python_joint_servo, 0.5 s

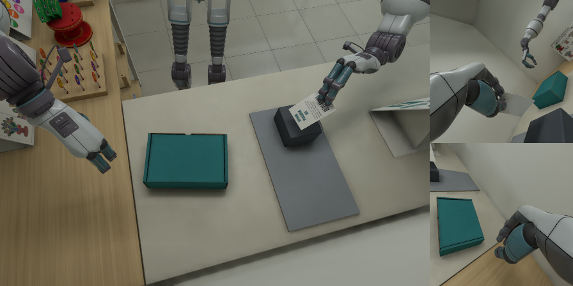R joints 101 50 -100 93 93 -43 -6, 760 -182 1047, -1 0 -100, 68 74 0, 13, tips 22 41 153, 30 75 155, 6 75 155. L joints 16 90 -43 108 42 43 13, 551 404 1023, 67 -48 -57, -28 55 -79, 0, tips 22 -51 152, 30 -70 153, 6 -67 154. Torso joints 547. Base. Camera 977 76 1633, -40 2 -92, -4 100 4
right.servo_j([1.766, 0.867, -1.743, 1.621, 1.626, -0.752, -0.104])
right.gripper.move(0.013)
right.move_thumb(0.022, 0.041, 0.153)
right.move_index(0.030, 0.075, 0.155)
right.move_middle(0.006, 0.075, 0.155)
left.servo_j([0.279, 1.569, -0.756, 1.883, 0.733, 0.757, 0.228])
left.gripper.move(0.000)
left.move_thumb(0.022, -0.051, 0.152)
left.move_index(0.030, -0.070, 0.153)
left.move_middle(0.006, -0.067, 0.154)
torso.move(0.547)
base.move(0.000, 0.000, 0.000)

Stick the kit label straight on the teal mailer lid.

right.move_middle(0.006, 0.075, 0.154)
left.servo_j([0.248, 1.369, -0.652, 2.117, 1.578, 0.467, -0.725])
left.move_thumb(0.022, -0.055, 0.151)
left.move_index(0.029, -0.067, 0.153)
left.move_middle(0.006, -0.064, 0.153)
